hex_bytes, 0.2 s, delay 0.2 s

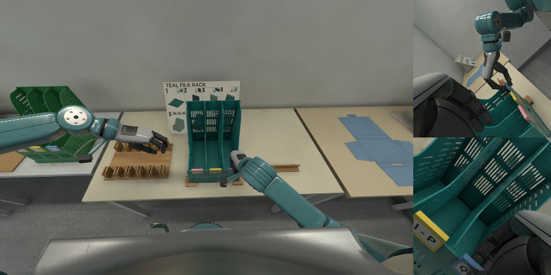R 113 535 241, 1 100 -1, -5 1 100, 5, tips 15 36 124, 21 56 126, 4 56 126. L -169 410 253, 31 95 6, -95 31 -8, 18, tips 15 -31 124, 21 -63 125, 4 -63 125. Base. Camera 680, 0 80 60, 100 0 0

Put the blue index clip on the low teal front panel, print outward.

800800800800800800DAF7FF7C680180184E80280083D800800800800800800800D0A800800800800800800800800800800800800
